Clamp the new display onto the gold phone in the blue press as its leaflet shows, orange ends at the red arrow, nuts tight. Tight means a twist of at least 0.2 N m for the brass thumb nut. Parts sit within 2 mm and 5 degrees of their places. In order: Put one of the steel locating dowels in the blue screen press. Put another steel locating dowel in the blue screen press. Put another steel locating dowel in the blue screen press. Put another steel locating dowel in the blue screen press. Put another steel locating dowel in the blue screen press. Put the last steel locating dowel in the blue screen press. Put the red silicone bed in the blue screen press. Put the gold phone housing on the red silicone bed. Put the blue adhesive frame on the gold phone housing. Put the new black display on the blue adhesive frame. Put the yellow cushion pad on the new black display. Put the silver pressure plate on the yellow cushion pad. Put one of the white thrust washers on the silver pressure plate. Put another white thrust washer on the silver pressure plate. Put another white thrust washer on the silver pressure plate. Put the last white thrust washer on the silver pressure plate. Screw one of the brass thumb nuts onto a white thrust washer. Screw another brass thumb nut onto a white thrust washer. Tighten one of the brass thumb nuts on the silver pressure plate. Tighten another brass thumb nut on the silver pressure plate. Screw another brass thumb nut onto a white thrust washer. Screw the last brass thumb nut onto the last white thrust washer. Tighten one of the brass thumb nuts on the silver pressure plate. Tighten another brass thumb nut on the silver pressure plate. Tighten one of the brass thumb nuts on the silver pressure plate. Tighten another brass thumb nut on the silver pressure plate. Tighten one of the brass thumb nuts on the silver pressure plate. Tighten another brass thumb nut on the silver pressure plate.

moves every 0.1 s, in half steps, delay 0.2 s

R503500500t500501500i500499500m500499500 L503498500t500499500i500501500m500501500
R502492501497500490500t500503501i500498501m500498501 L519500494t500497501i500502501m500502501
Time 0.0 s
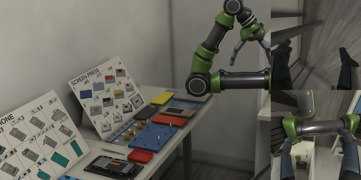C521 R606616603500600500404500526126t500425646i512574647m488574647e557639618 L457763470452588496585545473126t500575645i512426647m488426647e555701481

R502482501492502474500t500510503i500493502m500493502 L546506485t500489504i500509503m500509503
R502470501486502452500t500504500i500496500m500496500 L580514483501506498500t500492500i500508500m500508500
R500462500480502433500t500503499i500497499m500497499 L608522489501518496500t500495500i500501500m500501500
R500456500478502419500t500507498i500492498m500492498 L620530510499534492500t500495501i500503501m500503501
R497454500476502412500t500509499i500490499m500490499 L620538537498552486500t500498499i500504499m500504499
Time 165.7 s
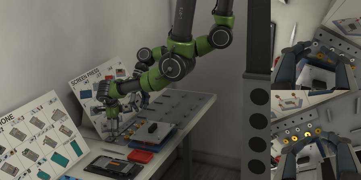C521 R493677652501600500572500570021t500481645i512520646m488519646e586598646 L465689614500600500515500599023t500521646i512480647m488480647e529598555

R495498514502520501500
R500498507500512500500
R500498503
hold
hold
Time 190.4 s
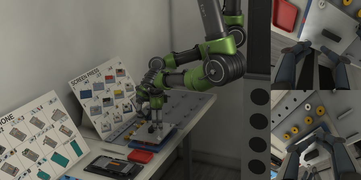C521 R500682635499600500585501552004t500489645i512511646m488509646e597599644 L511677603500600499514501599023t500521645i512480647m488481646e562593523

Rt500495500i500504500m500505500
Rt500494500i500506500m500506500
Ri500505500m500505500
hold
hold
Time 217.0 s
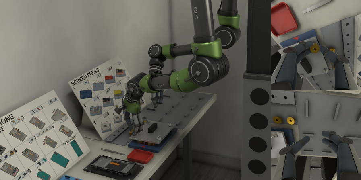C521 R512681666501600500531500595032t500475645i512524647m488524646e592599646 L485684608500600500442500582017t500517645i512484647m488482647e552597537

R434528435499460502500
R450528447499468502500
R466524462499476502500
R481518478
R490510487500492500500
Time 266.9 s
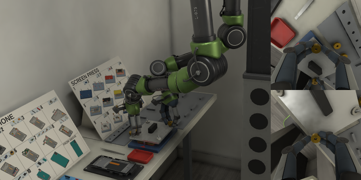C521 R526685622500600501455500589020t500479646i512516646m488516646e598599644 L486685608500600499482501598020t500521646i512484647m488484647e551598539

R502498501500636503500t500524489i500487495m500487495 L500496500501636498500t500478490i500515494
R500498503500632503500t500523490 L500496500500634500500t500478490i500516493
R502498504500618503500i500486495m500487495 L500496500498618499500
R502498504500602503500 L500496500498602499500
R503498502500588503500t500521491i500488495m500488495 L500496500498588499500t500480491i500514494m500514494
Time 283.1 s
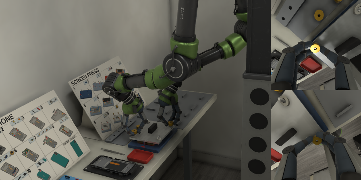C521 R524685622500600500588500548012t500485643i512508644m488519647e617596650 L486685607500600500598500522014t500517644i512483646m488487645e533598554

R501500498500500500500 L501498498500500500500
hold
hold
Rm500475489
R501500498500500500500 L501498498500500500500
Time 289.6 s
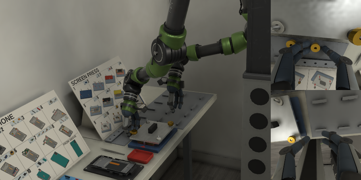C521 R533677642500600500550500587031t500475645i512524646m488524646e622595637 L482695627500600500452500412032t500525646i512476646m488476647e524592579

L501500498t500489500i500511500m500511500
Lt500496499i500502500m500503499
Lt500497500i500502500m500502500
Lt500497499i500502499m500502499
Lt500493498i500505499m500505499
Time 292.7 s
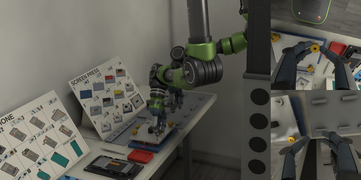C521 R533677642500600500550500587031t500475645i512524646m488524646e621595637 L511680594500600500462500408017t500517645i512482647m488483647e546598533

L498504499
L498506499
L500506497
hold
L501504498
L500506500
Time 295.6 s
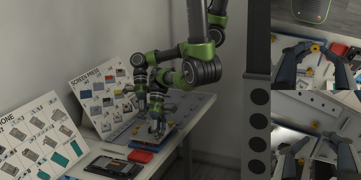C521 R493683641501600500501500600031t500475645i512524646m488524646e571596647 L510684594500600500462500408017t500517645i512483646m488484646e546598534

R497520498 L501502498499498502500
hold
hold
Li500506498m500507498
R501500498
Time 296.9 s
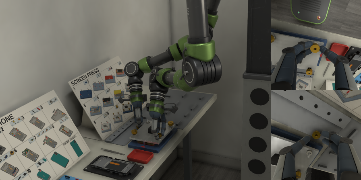C521 R491693640501600500497500600031t500475645i512524646m488524646e563593648 L510684594500600500463500407017t500517645i512483646m488484646e546598535

R503512500
hold
R500502500
hold
hold
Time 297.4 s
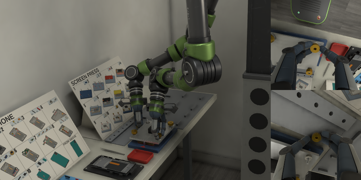C521 R491695640501600500497500600031t500475645i512524646m488524646e561593649 L510684594500600500463500407017t500517645i512483646m488484646e546598535

hold
Rt500503500i500496500m500496500
Rt500510500i500489500m500489500
Rt500503500i500498500m500498500
Rt500501500i500498500m500498500
Rt500501500i500499500m500499500
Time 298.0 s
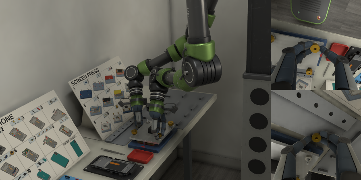C521 R490695640501600500497500600020t500481645i512518647m488518647e561592649 L510684594500600500463500407017t500517645i512483646m488484646e546598535

Rt500505499i500495499m500496499
Rt500508498i500493498m500494498
Rt500509497i500493498m500493498
Rt500508497i500493498
hold
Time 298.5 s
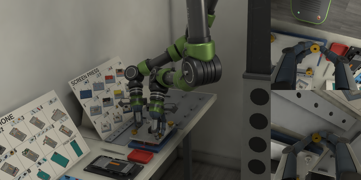C521 R490695640501600500497500600017t500482645i512517647m488517646e561592649 L510684594500600500463500407017t500517645i512483646m488484646e546598535

Ri500492497
R501496498
R501488498
R501474498
R502452497502498501500
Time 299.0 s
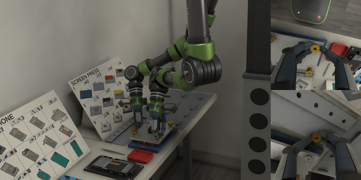C521 R490695640501600500497500600017t500483645i512517646m488517646e562593648 L510684594500600500463500407017t500517645i512483646m488484646e546598535

R508434496502492501500
R513420492500480500500
R520424490500470500500
R521440488500464500500
R524464488500460500500
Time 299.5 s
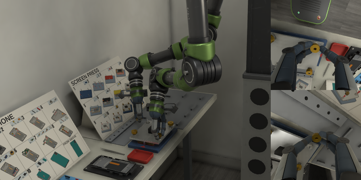C521 R492682639500600500488500599017t500483645i512517646m488517646e570595647 L510684594500600500463500407017t500517645i512483646m488484646e546598535

R525482486498460499500
R525492486500458497500
R522496487501458498500
R522502487500458500500
R522506487500460500500
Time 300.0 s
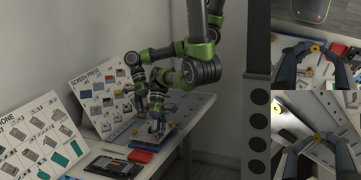C521 R497677637500600500461500592017t500483645i512517646m488517646e572596646 L510684594500600500463500407017t500517645i512483646m488484646e546598535

R521510488498466499500
R516512492500476497500
R509514494501484498500
R507512498
R504506498500494500500
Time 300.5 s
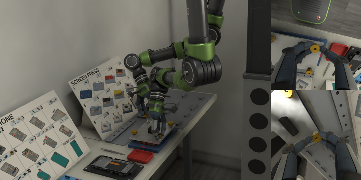C521 R501679635501600500439500579017t500483645i512517646m488517646e571596645 L510684594500600500463500407017t500517645i512483646m488484646e546598535

R503502500
hold
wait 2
R500500500
R500502500499500502500
R500504500
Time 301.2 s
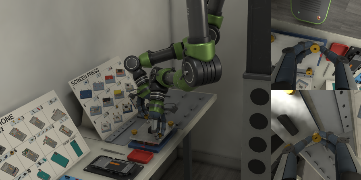C521 R501680635501600500437500578017t500483645i512517646m488517646e570596645 L510684594500600500463500407017t500517645i512483646m488484646e546598535

hold
R503504500
hold
R503504500
R500506500
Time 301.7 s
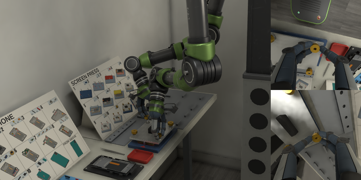C521 R501681635500600500437500577017t500483645i512517646m488517646e570596645 L510684594500600500463500407017t500517645i512483646m488484646e546598535

R500506500
R500506500
R501506498
R501506498
R501504498
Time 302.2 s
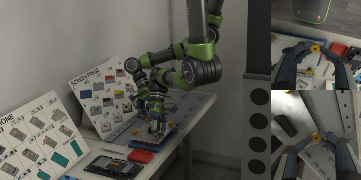C521 R501683635500600500437500578017t500483645i512517646m488517646e570595645 L510684594500600500463500407017t500517645i512483646m488484646e546598535

hold
R500502500
hold
hold
R501498498 L501500498
Ri500494499
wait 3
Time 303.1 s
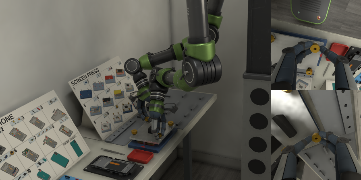C521 R501683635500600500437500578017t500482645i512517646m488516646e569595645 L510684594500600500463500407017t500517645i512483646m488484646e546598535

hold
R500500500
Rt500512496i500490496m500491497 L502500501t500487495i500510497m500511496
R499500502500508500500t500514494i500488495m500489496 L503500502500510500500t500480491i500515495m500516493
R499500502500546500500t500517493i500487495m500487495 L505500504500546500500m500517493
R499500502502588501500t500519492i500486495m500486495 L503500502500588500500m500516494
R499500502502620501500t500522490i500484494m500485494 L503500502500618500500
R499500502500632500500 L504500501500632500500m500515494
R499500502499636502500 L504500501500636500500
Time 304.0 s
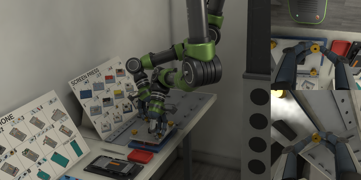C521 R501683635501600500455500589015t500482645i512515646m488515646e573596645 L510684594500600500443500418015t500517645i512484646m488485645e546597532

R500500503499638502500 L506500499500638500500
R502498501500638503500 L506500499500638500500
R502500501500636503500 L507500498502634501500
R503500502500618503500 L505500496502618501500i500513495m500513495
R503500502499598504500 L505500496502598501500
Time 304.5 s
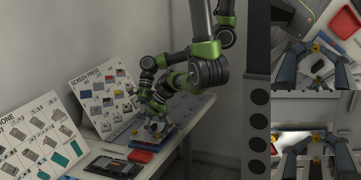C521 R500683635502600501558498581015t500483645i512515646m488515646e592599644 L510684594501600499401501512015t500517645i512484646m488486645e551593516

R503500502500584503500 L505500496502584501500
R503500502500566503500t500512495i500491497m500492497 L502500497502566501500t500489496i500507498m500507498
R504504501500540503500t500501500i500499500m500499500 L502500497502540501500t500499500i500501500m500501500
R504504501500506503500t500499500i500501500m500501500 L502500497502506501500t500501500i500499500m500499500
R504506501500470500500t500498500i500503500m500502500 L502500497500470500500t500502500i500497500m500497500
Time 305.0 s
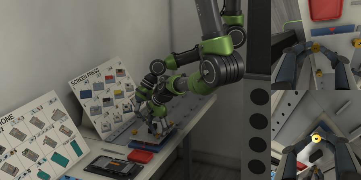C521 R500683635501600500595499531015t500483645i512515646m488515646e598599644 L511684594501600499427501568016t500518645i512485646m488486645e558591513

R503506502500444500500t500497500i500504500m500504500 L502502497500444500500t500503500i500496500m500496500
R502502501500428500500 L500500500500428500500t500502499i500496500m500496500
R500500500500408500500 L499500502500408503500t500501499
R500498500500388500500t500499499 L499498504500386503500
R498498499499372502500 L500498503500372503500
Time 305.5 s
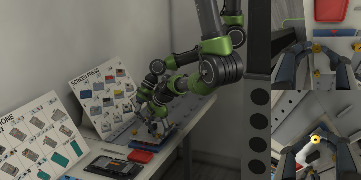C521 R501684635501600500584499555025t500477645i512520646m488519646e595599644 L511684594501600500412501547026t500524645i512480646m488482646e553592514

R498498499497366500500 L499496504500366503500i500499500m500499500
R498498499497364500500i500502500m500502500 L500498503499364502500m500498500
R500498500498362499500t500500501m500503500 L500498503499364502500i500498500m500497500
R502498501498362499500i500502500 L503498502498364499500
R502496501500368497500t500501501i500497500m500498501 L503498500498368499500t500498501i500503501m500502501
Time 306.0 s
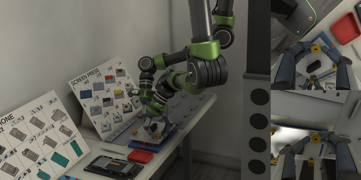C521 R500684635500600501515499599026t500477644i512520646m488520646e584598645 L511684594500600501406500465027t500524645i512479646m488480646e547595523

R503496500500406497500t500509500i500495500 L503498500498404499500t500491501m500504501
R501498498500454497500t500504500m500496500 L503498500498454499500t500496500i500505500
R503500500501522498500t500499500i500495500m500495500 L504498501500522497500t500494500i500506500m500505500
R502500501503578500500t500498500i500496500m500495500 L503500502500578497500t500498500i500503500m500502500
R503498502501616498500t500504499i500499499m500498499 L503500502498616499500t500491497i500505498m500505498
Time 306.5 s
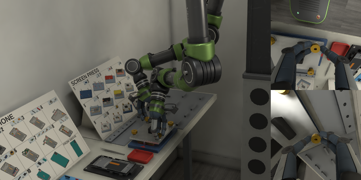C521 R500684635500600499439501579021t500480646i512517646m488519647e570595645 L510684594499600500459500409020t500519646i512482647m488482647e546598534

R504498501500632500500t500514496i500493497m500492497 L503498502500630500500t500483493i500510496m500510496
R503498500499636502500t500522491i500487494m500486494 L503498500500636500500t500480491i500512495m500511495
R503498500500638503500t500523489i500484493m500484493 L504498501502636501500t500482492i500510496m500510496
R503498502500638503500t500522490i500483493m500483493 L504498501502638501500
R503496502500636503500 L504498501502634501500i500510496m500511496
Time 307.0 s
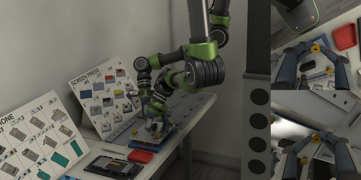C521 R500684635501600500510499600016t500482645i512515646m488516646e582598645 L510684594501600500408500461016t500518646i512485646m488484646e547596524

R503496502500618503500 L506498499502618501500t500482492i500511496
R503496502500598503500 L506498499502600501500
R503498502500584503500 L506498499502584501500
R502496501500568503500t500514495i500490497m500491497 L506498499503568500500t500488496i500506498m500507498
R503496500500542503500t500502499i500498499m500498499 L504498501503542500500t500498500i500501500m500501500
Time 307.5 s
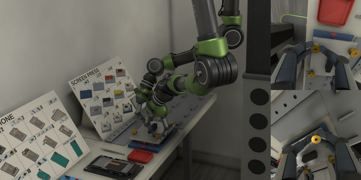C521 R500684635502600500588498547015t500482645i512514645m488515646e597599644 L510684594500600499417501556016t500518645i512485646m488485646e556591513

R504498501500510503500t500499500i500501500m500501500 L506498499503508500500t500501500i500499500m500499500
R504498501500474503500t500498500i500502500m500502500 L506498499500472500500t500502500i500498500m500497500
R503500500502446501500t500498500i500504500m500503500 L504500498500444500500t500503499i500497499m500496499
R500500500500430500500t500498500m500503500 L502500501500428500500t500503499i500495500m500495500
R500500500500410500500 L500500500502408501500t500502499i500495500
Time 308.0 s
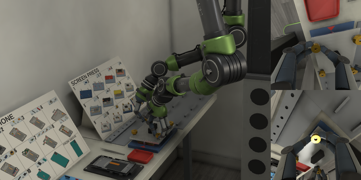C521 R500684635500600500594500534021t500478645i512516646m488517646e598599644 L511684594500600499425501567021t500522646i512483646m488483646e557591513

R500498500499388502500t500499499 L499498502502388501500t500502500m500497501
R498498499499372502500 L499498502500372503500t500501500
R498496499497366500500 L498498503500366503500i500499500
R497496500497364500500i500502500m500502500 L500498503499364502500t500499500
R500498500498364499500t500500501i500503500m500503500 L502498501499364502500
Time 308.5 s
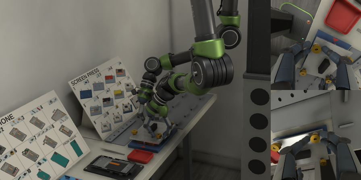C521 R501685635500600501554499584025t500477645i512519646m488519646e591599644 L511684594501600501400501507029t500525645i512478646m488478646e550593517

R500498500498364499500 L502498501498364499500
R503498500500366497500i500499501m500498501 L503498500498366499500t500498500i500502500m500502500
R501496498500400497500t500504500i500497500m500496500 L503498500498400499500t500495500i500504500m500505500
R503498500501448498500t500505500i500496500m500495500 L503498500498448499500
R502498501501516498500i500495500m500495500 L503500500498516499500t500495500i500504500m500505500
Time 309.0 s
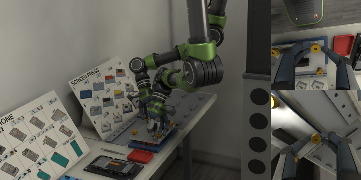C521 R500684635499600500450500587027t500477645i512521646m488521647e571596645 L510684594499600501449500414027t500523645i512479646m488479647e546598533

R502500501501574498500t500499500m500495500 L504500501500574497500t500501500i500504500m500505500
R502500501501612498500i500496500 L504500501498614499500t500501500i500504500
R503498500500630500500t500508497i500497498m500496498 L504498501498630499500t500492497i500504498m500504498
R503498500500634500500t500517494i500492496m500491496 L503498500500636500500t500482493i500509496m500509496
R503498500499636502500t500523490i500486494m500485493 L501498498500636500500t500475489i500515494m500514494
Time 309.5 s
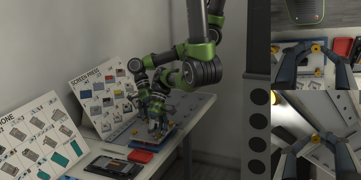C521 R500684635500600500469500595020t500478646i512516646m488516647e574597646 L511684594500600500432500427020t500521646i512483646m488485647e546597530

R503498500500636503500t500522490i500485494m500484493 L503498500502638501500m500514494
R504496501500636503500m500483493 L503498500502636501500m500515494
R504496501500620503500 L506496499502622501500
R504496501500600503500 L506496499502602501500
R506496499500586503500t500521491 L504498498502586501500
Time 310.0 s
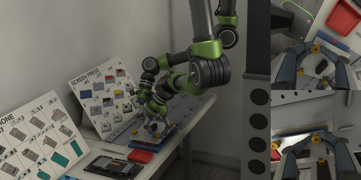C521 R500685635502600500564499577015t500482644i512514645m488515646e592599644 L510684594501600499402501519015t500518645i512485645m488485646e550593516

R504496498500570503500t500514495i500491497m500489496 L503498500503570502500t500485494i500509497m500510496
R504496498502544504500t500503499i500498499m500497499 L503498500503544502500t500497499i500502499m500502499
R503496500500512503500t500499500i500501500m500501500 L504498498502512501500t500501500i500499500m500499500
R503498500502476501500t500498500i500502500m500502500 L504498498501476498500t500502500i500498500m500498500
R503500500501448498500t500498500i500503500m500504500 L503500500501448498500t500503500i500497500m500497500
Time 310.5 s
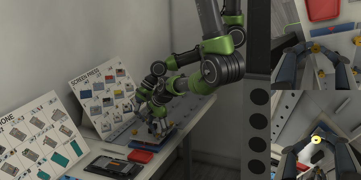C521 R500684635501600499597499526016t500481645i512514645m488515646e598599644 L510684594500600499431501572016t500518645i512485646m488485646e559590513

R501500498502430501500 L502500501502430501500i500497500m500496500
R500500500500412500500t500499499 L500498500502412501500t500501500
R500498500499390502500 L499498502500390503500t500501499
R500498500499374502500 L499498502500374503500t500500499
R500498500499366502500 L499498504500366503500
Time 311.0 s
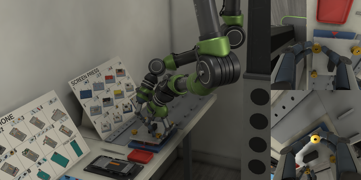C521 R501685635501600501577499564024t500477644i512518646m488519646e594599644 L511684594501600500407501536025t500523645i512481646m488481646e552592515

R498498499497364500500i500502500m500502500 L500498503499364502500t500499500i500498500m500498500
R498498499498364499500t500500501i500504500m500503500 L502498501500364500500t500500501i500497500m500497500
R500498500500364497500i500504501 L504498501498364499500
R502498501500364497500t500499501 L503498500498364499500t500501501i500498501
R503496500500396497500i500502501 L503498500498396499500
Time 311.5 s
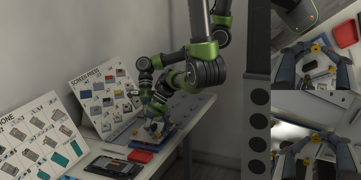C521 R500685635499600500488500599027t500477644i512520646m488522646e577597646 L511684594499600501419500442027t500523645i512479646m488478646e546597528

R503496500500440497500 L503498500498440499500
R503498500501476498500
hold
hold
hold
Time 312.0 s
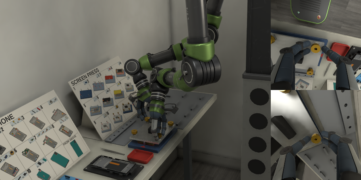C521 R501684635500600499437501578029t500476645i512522647m488523647e569595645 L511684594499600500462500407030t500524646i512477647m488477646e546598535

hold
hold
L502500501
hold
L502500501
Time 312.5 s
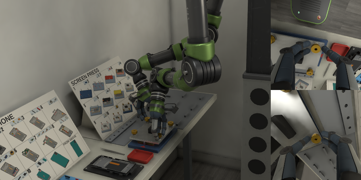C521 R500684635500600500437500577029t500476645i512522647m488523647e569595645 L511684594499600500462500407030t500524646i512477647m488477646e546598535

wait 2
Rt500504500i500495500m500495500 Lt500495500i500505500m500505501
R502498501500510500500 L503500500500508500500m500509501
R502498501500546500500t500504500i500494500m500495500 L503500500500544500500t500495500i500505500m500505500
R502498501500588500500t500501500i500494500m500495500 L503500500500588500500t500500499i500505500m500505500
R503498500500618500500i500499500m500499500 L502500501500618500500t500495498i500503499m500504498
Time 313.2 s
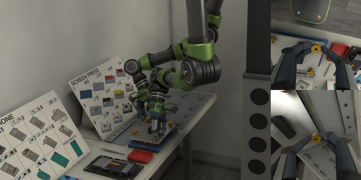C521 R500684635500600500439500580022t500479645i512519647m488519647e569595645 L511684595500600500459500409022t500521646i512481647m488483647e546598535

R503498500500630500500t500506498i500496498m500497499 L502498501500632500500t500486495i500509497m500510496
R503498500499634502500t500515494i500491496m500491496 L503498500500634500500t500478491i500514494m500515494
R503498500500636503500t500522490i500485493m500484493 L503498500502636501500t500477489i500515493m500516493
R503498500500638503500t500521490i500485493 L503496500502636501500t500477490i500515493m500517493
R503496500500634503500t500521491i500484494m500485494 L504496501502632501500
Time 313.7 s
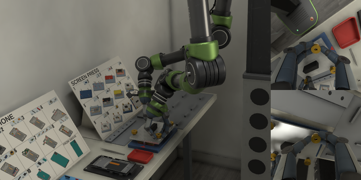C521 R500684635501600500522499598016t500481644i512515646m488515646e582598645 L511684594501600499404501473016t500519645i512486646m488486646e547596524

R502496501500616503500 L504496501502616501500
R502496501500596503500 L504496501502596501500i500514494
R503496500500582503500m500485494 L503496500502582501500
R503496500500566503500t500512496i500491497m500491497 L502496501504564501500t500487495i500508497m500509496
Rt500501500i500499500m500499500 L502496501504538501500t500499500i500501500m500501500
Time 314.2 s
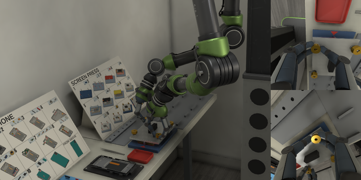C521 R500684635502600500589499545015t500482644i512514646m488515646e596599644 L511685594501600498418501557015t500519645i512486646m488487646e554591514

R503498500500506503500t500499500i500501500m500501500 L503496500503506500500t500501500i500499500m500499500
R503500500502468501500t500498500i500503500m500503500 L503498500500470500500t500503500i500498500m500498500
R502500501502444501500t500498499i500503499m500503499 L503500500500444500500t500503499i500497499m500497499
R500500500500426500500m500503500 L502500501502426501500m500497500
R500500500500406500500t500499499i500502500 L499498502502406501500t500502500i500498500
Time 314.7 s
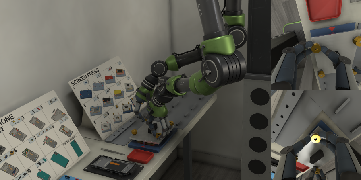C521 R500684635501600500594499534021t500479645i512517646m488517646e598599644 L511684594500600499425501566021t500522645i512483646m488484646e558591513

R500498500497386500500 L499498502500386503500
R500498500497372500500 L500498503500372503500
R498496499497366500500 L500498503499366502500t500499500i500497500m500496500
R498498499497364500500 L500498503499364502500
R500498500498364499500t500500501i500503500m500502500 L502498501498362499500t500500501i500497501
